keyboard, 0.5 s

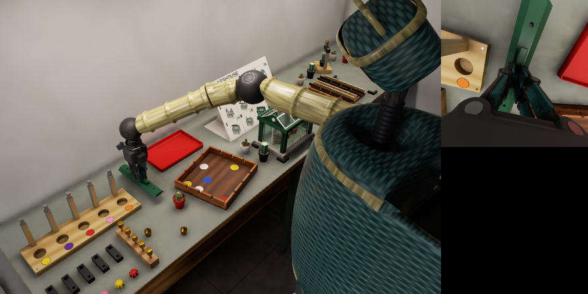R -336 1058 1158, 0 100 -1, 68 0 73, 12. Base. Camera 1134, 0 62 79, 100 0 0

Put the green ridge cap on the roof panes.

> d11 r50 w6 q1 x11
